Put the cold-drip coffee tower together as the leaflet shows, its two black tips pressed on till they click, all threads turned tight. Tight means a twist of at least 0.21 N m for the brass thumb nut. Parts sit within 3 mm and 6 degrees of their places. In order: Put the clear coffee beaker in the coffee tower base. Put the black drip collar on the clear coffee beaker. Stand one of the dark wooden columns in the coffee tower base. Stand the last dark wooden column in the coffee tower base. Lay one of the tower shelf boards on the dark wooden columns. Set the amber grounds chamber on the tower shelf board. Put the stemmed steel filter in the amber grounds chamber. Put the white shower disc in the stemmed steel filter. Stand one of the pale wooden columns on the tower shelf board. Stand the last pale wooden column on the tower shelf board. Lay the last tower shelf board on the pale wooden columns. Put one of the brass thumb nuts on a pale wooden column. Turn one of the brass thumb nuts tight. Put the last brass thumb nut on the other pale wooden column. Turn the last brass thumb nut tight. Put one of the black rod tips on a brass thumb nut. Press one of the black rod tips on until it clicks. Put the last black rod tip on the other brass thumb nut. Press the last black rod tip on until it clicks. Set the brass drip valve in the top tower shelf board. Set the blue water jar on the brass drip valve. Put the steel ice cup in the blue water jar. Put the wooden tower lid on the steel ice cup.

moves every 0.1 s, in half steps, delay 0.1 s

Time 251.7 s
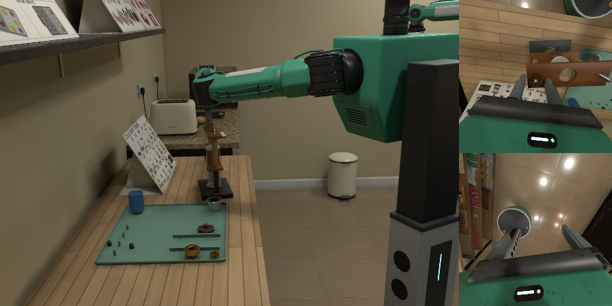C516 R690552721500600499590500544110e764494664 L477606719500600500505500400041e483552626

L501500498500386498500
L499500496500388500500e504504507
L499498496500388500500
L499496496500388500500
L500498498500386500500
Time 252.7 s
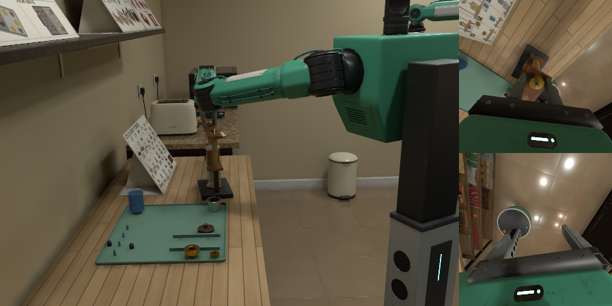C516 R690552721500600499590500544110e764494665 L477606719500600500581500558041e484557626

L501498496500388500500
L500498498500388500500
L500498498500386500500e508510506
L499498496500386500500
L501500496500388500500
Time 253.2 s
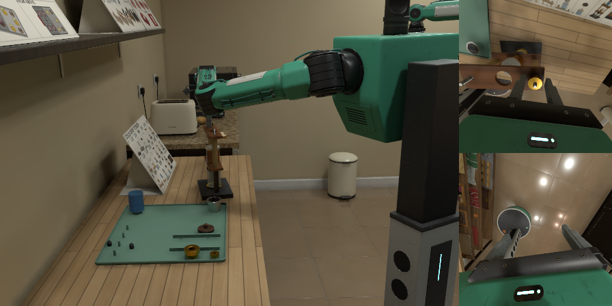C516 R690552721500600499590500544110e764494665 L477606719500600500487501599041e485560627

L501500498500388500500e508510506
L500498498500386500500
L500498498502394500479
L501500496500434500500
hold
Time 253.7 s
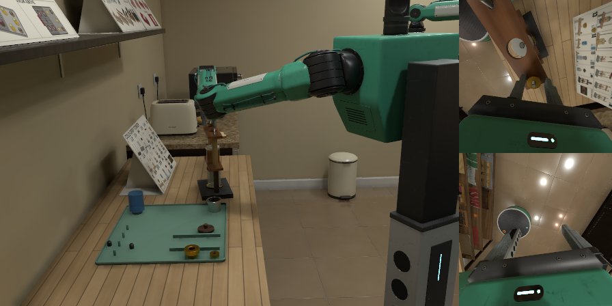C516 R690552721500600499590500544110e764494665 L477606719501600500408501538032e486563627

hold
hold
hold
L495496497502548500490e497488503
L495496497502596500500
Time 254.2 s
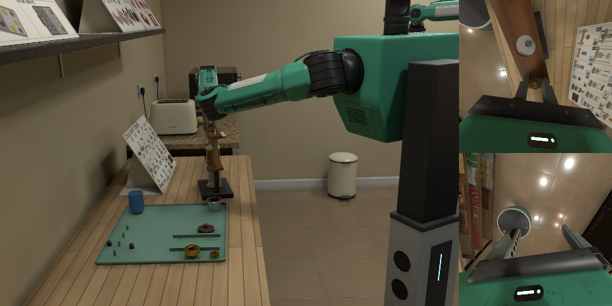C516 R690552721500600499590500544110e764494665 L477606719500600499406501533027e487564627

L495496497502614500500
L495496497502616501500e494482501
L495496497500616502500
L495496497500616502500
L495496497502616501500
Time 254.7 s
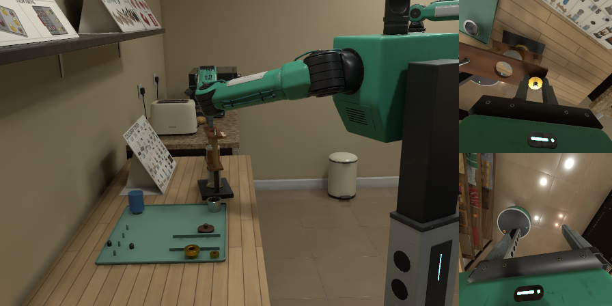C516 R690552721500600499590500544110e764494665 L477606719501600499481501598027e485560627

L495496497502616501500e496484501
L495496495502616501500
L495496495502616501500
L495496495502616501500
L495496495502614501500
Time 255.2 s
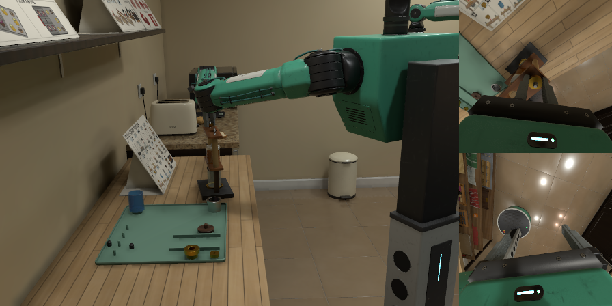C516 R690552722500600499590500544110e764494664 L477606719501600500578500563027e484558626

L495496495500616502500e499484502
L495496495500616502500
L495496495500616502500
L495496495500616502500
L495496495502616501500e499490502
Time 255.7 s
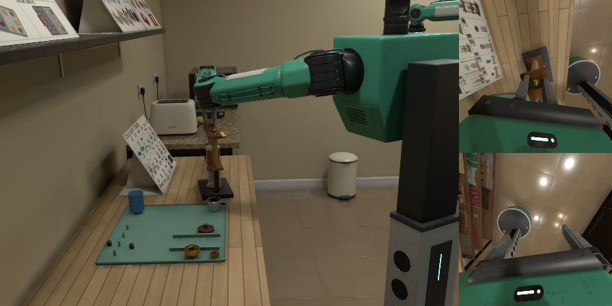C516 R690552722500600499590500544110e764494664 L477607719501600500592499462027e483555626

L495496495502616501500
L495496495502616501500
L493496496500616502500e501488504
L493496496502616501500
L493496496502616501500
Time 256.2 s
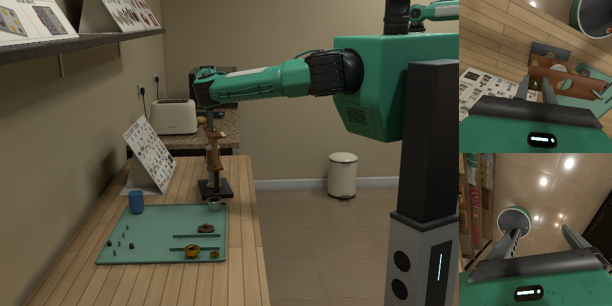C516 R690552721500600499590500544110e764494665 L477607719502600499510499401027e483553626

L493496498503616503500
L495496497502616501500e499486504
L493496498502616501500
L493496498502608501514
L496496499502568501500
